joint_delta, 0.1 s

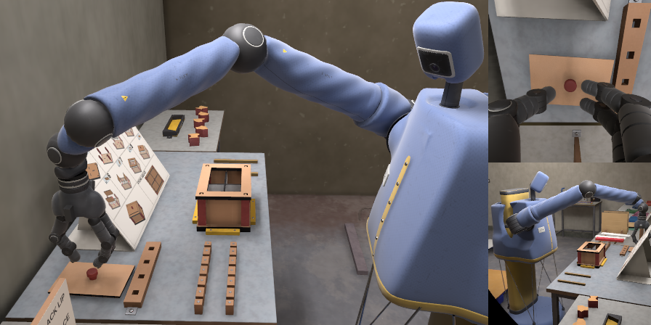R joints 120 -16 -126 58 -66 47 -19, 855 278 81, -1 0 -100, -100 -8 1, 37, tips 0 -33 177, 15 27 178, -15 27 178. Torso joints 457. Base. Camera 392 976 671, 13 -90 -42, -99 -15 1

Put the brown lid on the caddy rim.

R493505506510507481510492t500508498i500495499m500495499 B500500500
